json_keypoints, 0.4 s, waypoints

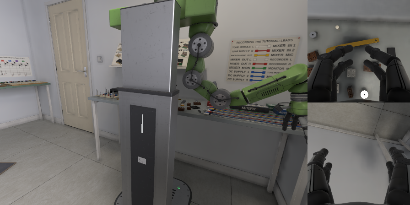R 64 -649 841, -1 -20 -98, 98 21 -5, 126, tips 18 -74 147, 18 74 147, -18 74 147, -18 -74 147. L 635 134 890, 55 -1 -83, -1 -100 1, 24, tips 18 20 147, 18 -20 147, -18 -21 147, -18 20 146. Base. Camera -720 -316 1107, 88 41 -24, 43 -90 2
{"right": {"points": [64.3, -624.7, 958.2, -7.8, -664.4, 844.4, 134.8, -633.8, 837.1], "thumb": [18.4, -73.8, 146.7], "index": [18.4, 73.7, 146.7], "middle": [-18.4, 73.7, 146.7], "ring": [-18.4, -73.7, 146.7]}, "left": {"points": [568.4, 135.2, 990.2, 634.5, 111.8, 890.4, 635.0, 155.7, 890.1], "thumb": [18.4, 20.0, 146.8], "index": [18.4, -20.0, 146.8], "middle": [-18.4, -20.6, 146.6], "ring": [-18.4, 19.7, 146.2]}, "base": [0.0, 0.0, 0.000]}

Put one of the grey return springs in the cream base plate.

{"right": {"points": [64.2, -624.5, 958.5, -7.9, -664.2, 844.6, 134.8, -633.6, 837.4], "index": [18.4, 73.6, 146.7], "middle": [-18.4, 73.6, 146.7], "ring": [-18.4, -73.6, 146.7]}, "left": {"points": [562.2, 272.6, 983.9, 628.4, 262.6, 882.0, 620.2, 306.0, 881.9], "thumb": [18.4, 20.1, 146.8], "index": [18.4, -20.1, 146.8], "middle": [-18.4, -20.1, 146.6], "ring": [-18.4, 20.0, 146.3]}, "base": [0.0, 0.1, 0.000]}
